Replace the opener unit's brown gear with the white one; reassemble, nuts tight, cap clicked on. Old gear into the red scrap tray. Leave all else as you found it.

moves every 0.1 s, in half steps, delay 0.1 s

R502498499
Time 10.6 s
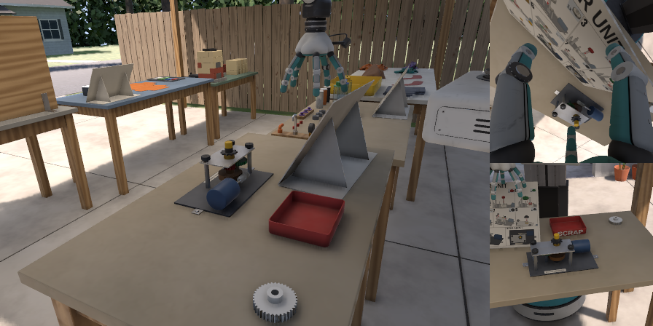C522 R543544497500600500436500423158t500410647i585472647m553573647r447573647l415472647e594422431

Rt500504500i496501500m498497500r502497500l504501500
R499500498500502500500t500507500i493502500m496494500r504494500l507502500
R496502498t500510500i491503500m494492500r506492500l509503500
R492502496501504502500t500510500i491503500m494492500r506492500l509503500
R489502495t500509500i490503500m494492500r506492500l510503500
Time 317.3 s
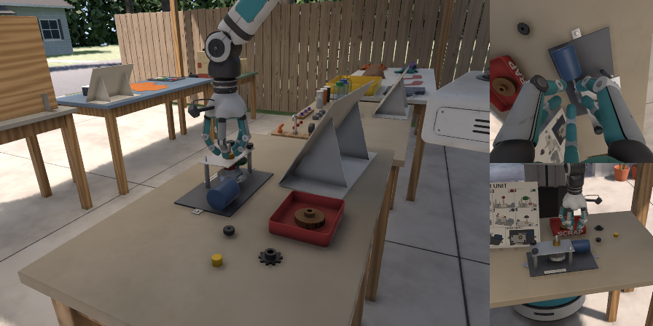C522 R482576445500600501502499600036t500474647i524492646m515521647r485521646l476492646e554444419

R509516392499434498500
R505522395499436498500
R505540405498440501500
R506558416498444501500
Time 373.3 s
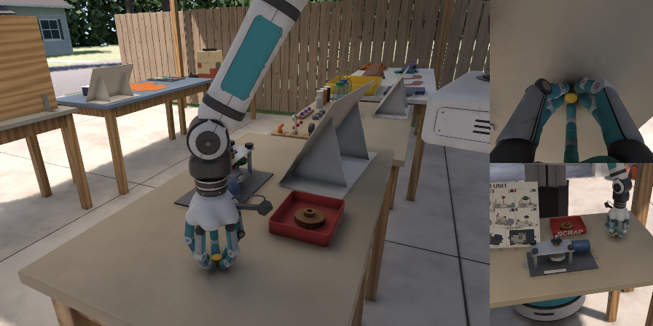C522 R479609384500600500412500453024t500482647i519494646m512516646r487517646l482494647e539463390

Rt500505500i496502500m497496500l505502500
R503498501t500501500i495501500m499500500r503496500l501500500
Rt500499499i495501500r500499500l500500499
Rt500505498i496501498m496495497r503496498l506502497
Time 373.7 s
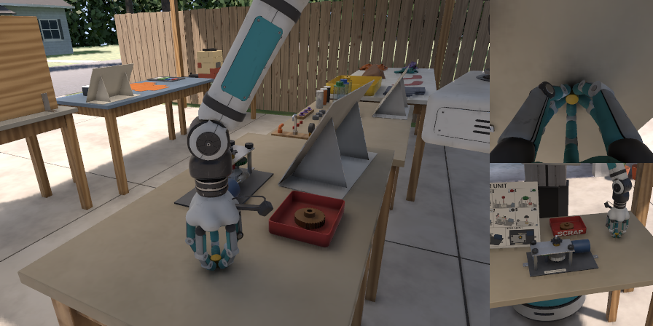C522 R479609384500600500412500453021t500483647i516495648m511515647r489515647l483495647e539463391

R503498501t500511495i490504493m492488493r507490493l514505493
R502488503t500515493i483506489m488483489r512484489l521507488
R502474506t500515492i482506488m487483488r512483488l521507487
R503464525t500514492m487483488
R504460548
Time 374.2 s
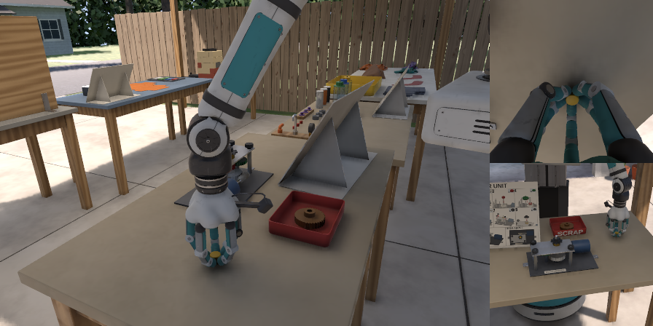C522 R479606385499600500412500453016t500487646i515496646m511514646r490514646l486496646e540460392

R506458573499500498500
R504456587
R504458594
R503460597
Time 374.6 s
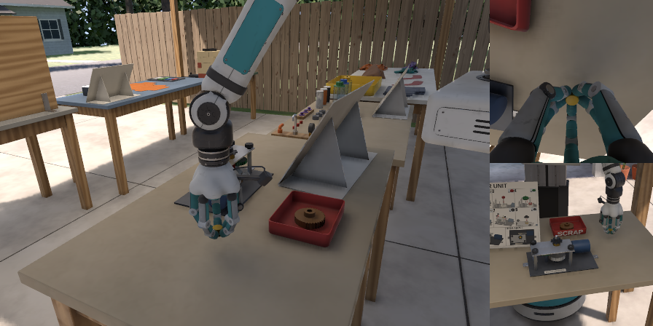C522 R479597401500600499412500453016t500487646i515496646m511514646r490514646l486495646e543454402

R505460599
R506462598
R503460597
R503462597
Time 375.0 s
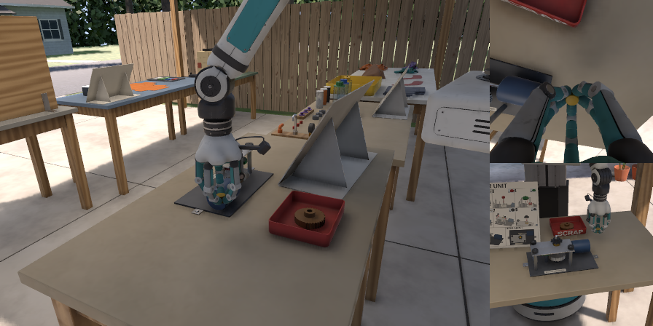C522 R480589422500600499412500453016t500487646i515496646m511514646r490514646l486495646e547449412

R503460597
R503460597
R504460599
R504462599
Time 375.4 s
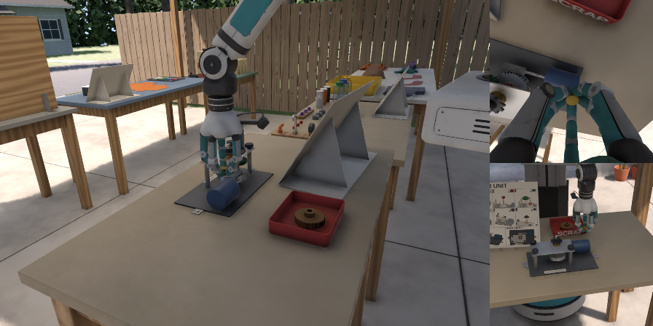C522 R480581443500600499412500453016t500487646i515496646m511514646r490514646l486495646e551448422

R505462596
R505462596
R504468591
R505478581i483505489m486484488r511483488l519507488
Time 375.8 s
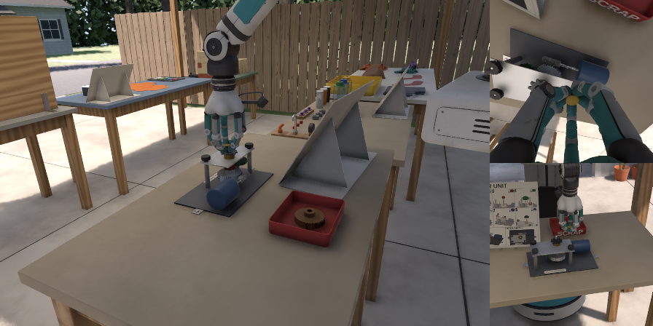C522 R481573464500600499412500453016t500487646i515496646m511514646r490514646l486495646e554448430

R505492560
R503502539
R501504519
R503502505
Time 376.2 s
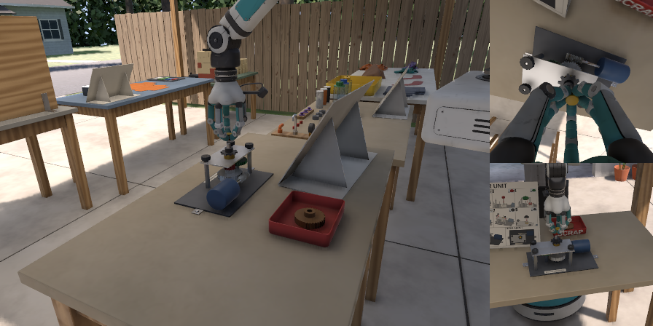C522 R481572475500600500412500453016t500487646i515496646m510514646r490514646l486495647e554451435

hold
R503498501501500502500
hold
hold
